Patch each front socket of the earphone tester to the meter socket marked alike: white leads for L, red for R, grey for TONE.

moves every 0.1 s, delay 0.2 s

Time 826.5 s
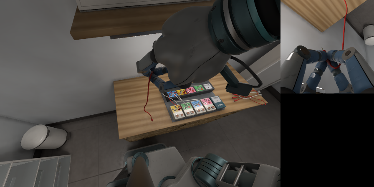C559 R509543294464584540408474471005t500488655i512500658m500512657r489500658e565542232 E578560

R500506501
R500511501
R500513501
R500514501
R500515501
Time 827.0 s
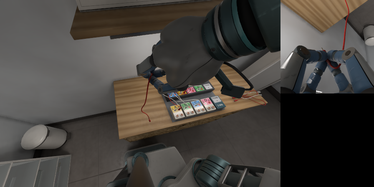C559 R508546294464584540408474471005t500488655i512500658m500512657r489500658e566542230 E578560

R500515501
R500514501
R499514501
R499514501
R500514501
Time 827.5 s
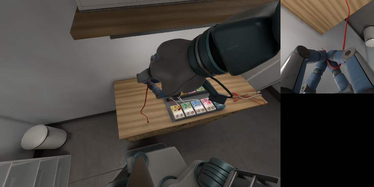C559 R508554295464584540408474471005t500488655i512500658m500512657r489500658e570542225 E578560

R500514502
R500514502
R500514502
R500512501
R500508500
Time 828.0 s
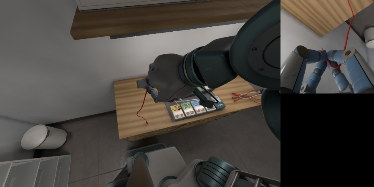C559 R508562296464584541408474471005t500488655i512500658m500512657r489500658e573542222 E578560

hold
R500500500
hold
hold
hold
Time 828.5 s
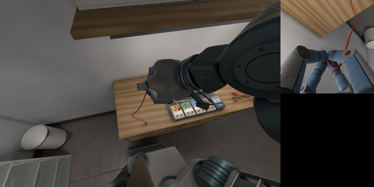C559 R508564296464584541408474471005t500488655i512500658m500512657r489500658e574542221 E578560

R503509500500501501500
R506520501499501501500
R511530502497502502500
R513537504496503503500t500521486i462500470m500465473r538500470
R517541508495503504500t500520488i464500473m500467475r536500473
R522541513494504505500t500522485i460500468m500463471r539500468
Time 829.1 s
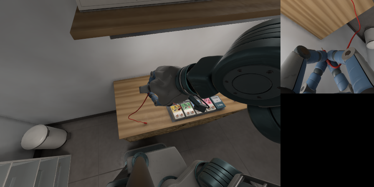C559 R510572297463584540408473473005t500488655i512500658m500512657r489500658e576542218 E578560

R524540517493505505500t500525483i457500463m500460466r542500463
R525539519493505505500t500526482i456500461m500458464r544500461
R526538520493505506500t500524483i458500464m500461467r542500464
R526538520493506506500t500519488i464500473m500467475r535500473
R526538520492506505500t500518489i466500475m500469477r534500475
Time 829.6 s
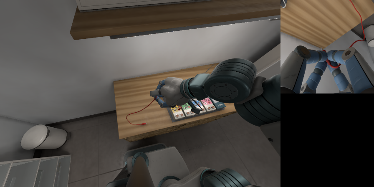C559 R521593304459585533409463484004t500488655i512500658m500512657r489500658e576542218 E578560

R525539520492506505500
R524540519492506505500
R523540518492506505500
R524538518492505505500
R526535520492505504500
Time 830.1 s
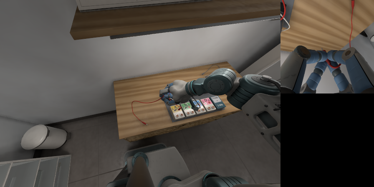C559 R534614314453585526412452500005t500488655i512500658m500512657r489500658e577544231 E578560

R532525524492505504500
R536514528493505504500
R539506530494505503500
R539503530494505503500
R538506529495504503500t500520488i464500473m500467475r536500473
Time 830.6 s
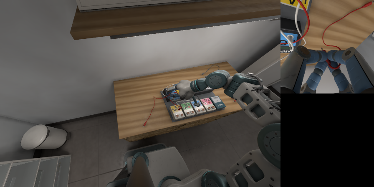C559 R549629326448584518417446515005t500488655i512500658m500512657r489500658e584552251 E578560

R535513526496503502500t500522485i460500468m500463471r539500468
R523521517497501501500t500525483i457500463m500460466r542500463
R510525509t500526482i456500461m500459464r544500461
R503524503t500523484i459500466m500462469r541500466
R501518500t500521486i462500470m500465473r537500470
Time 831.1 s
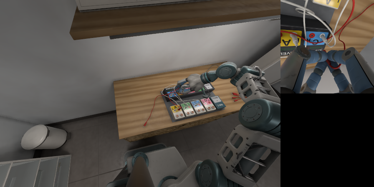C560 R567634339446583513421444524005t500488655i512500658m500512657r489500658e593565269 E578560

R500509499t500523485i459500466m500462469r541500466
R500503500t500519488i464500473m500467475r535500473
Rt500518489i466500475m500469477r534500475
hold
hold
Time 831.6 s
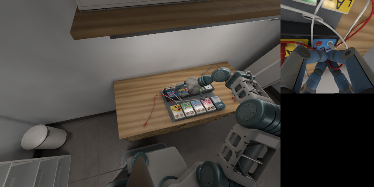C559 R568642340446583513421444524005t500488655i512500658m500512657r489500658e595568270 E578560

R500501499
R501502498501501499500
R501504498501501498500
R501504498
R500504500
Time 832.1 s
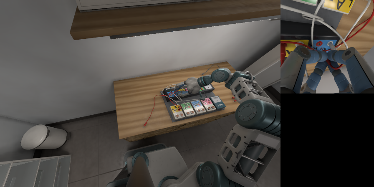C560 R568643339446583514420445524005t500488655i512500658m500512657r489500658e594568269 E578560

R500505500
R500505499
R500505500
R500506500t500520488i464500473m500467475r536500473
R500508500499500500500t500522486i460500468m500463471r539500468
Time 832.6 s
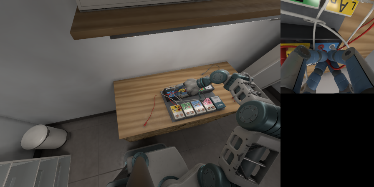C559 R568645339447584515420445524005t500488655i512500658m500512657r489500658e594568269 E578560

R500510500t500525483i457500463m500460466r542500463
R500512500t500526482i456500461m500458464r544500461
R500514500
R500516500
R500518500
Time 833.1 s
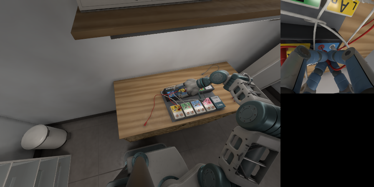C559 R569646340447584515420445524004t500489655i512500658m500512657r489500658e595568269 E578560

R499521500
R500501502499500500500
R500501502499500500500
hold
hold
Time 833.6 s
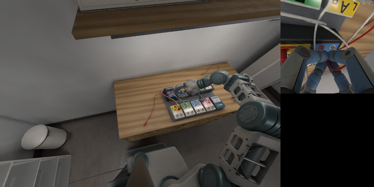C559 R569646339447583515420445524004t500489655i511500658m500512657r489500658e595568269 E578560

hold
hold
R500499501
R500497500
R499496500501500498500
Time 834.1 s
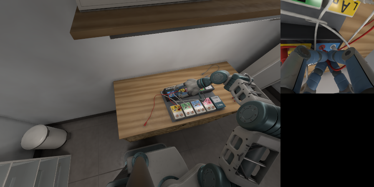C559 R569645339447583515420445523004t500489655i511500658m500512657r489500658e595568269 E578560

R499497499501500496500t500521486i461500469m500464471r539500469
R499498499t500518489i466500475m500469477r534500475
R499500500
hold
hold
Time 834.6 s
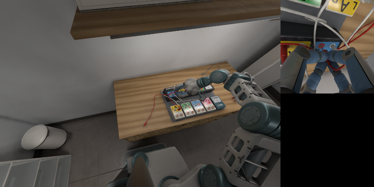C559 R569644339450585516418447523005t500489655i512500658m500512657r489500658e593566267 E578560

hold
hold
R501502499
R501503499
R501505499
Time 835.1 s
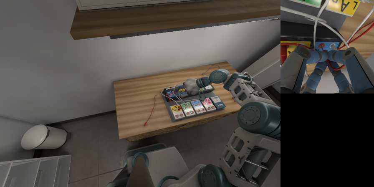C559 R568644339450585516418447523005t500488655i512500658m500512657r489500658e593566267 E578560

R500506500
R500506500
R500507500t500521487i462500471m500465473r538500471
R500508500t500523485i459500466m500461469r541500466
R500508500t500526482i456500461m500458464r544500461
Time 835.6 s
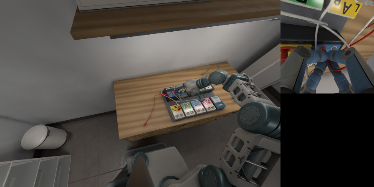C559 R569647339450585516418447523005t500488655i512500658m500512657r489500658e594567267 E578560

R500509500
R500511501
R500512501
R500510500
hold
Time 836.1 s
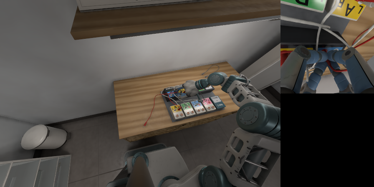C559 R569649339450585516418447522004t500489655i511500658m500512657r489500658e594568268 E578560

R500508500
R500506500
R500504500
R500502500
hold
R500502500
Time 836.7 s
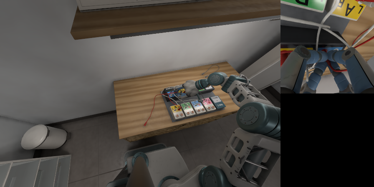C559 R569649339450585516418447522004t500489655i511500658m500512657r489500658e594568268 E578560

hold
hold
R500500500
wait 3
Rt500525482m500459464
R500501500t500518488i465500472m500467474r535500472
Rt500503497i488500490m500489491r512500490
Rt500490502i509500499m500508500r491500499
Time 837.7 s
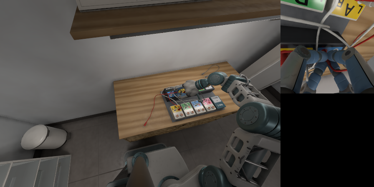C559 R569649339450585516418447523004t500489655i511500658m500512657r489500658e594567268 E578560

Rt500488503i512500500m500512501r487500500
Rt500487504i513500501m500513502r486500501
R500500500t500493502i508500501m500508501r491500501
Ri503500500m500502500r497500500
Ri499500500m500499500r501500500
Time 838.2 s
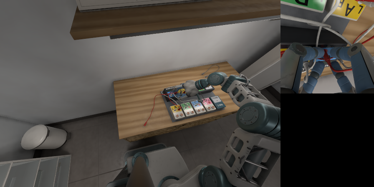C559 R569649339450585516418447523027t500478657i523500657m500524657r477500657e594568268 E578560

Ri499500500
R500499500
R500491500
R500481500
R500467500t500500501
R498458499499501500500t500501500
R486463488495507499500
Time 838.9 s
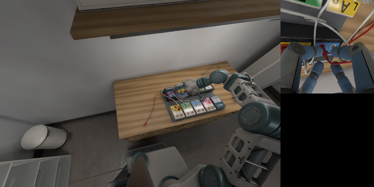C559 R569643339450585516418447523030t500475658i524500657m500524657r476500657e593566267 E578560

R470476474490514498500t500501499
R459488465486522496500
R456496462483529495500
R457502463482533494500
R459505464482535494500
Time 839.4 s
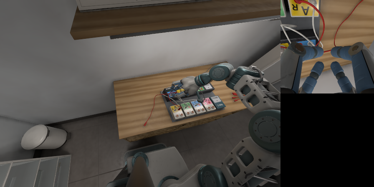C559 R556630328457589514425456550028t500476657i523500657m500524657r476500657e585554257 E578560

R461509466483536493500
R463512468485536492500
R463515469486537492500
R463517469488538492500
R463520468490538491500
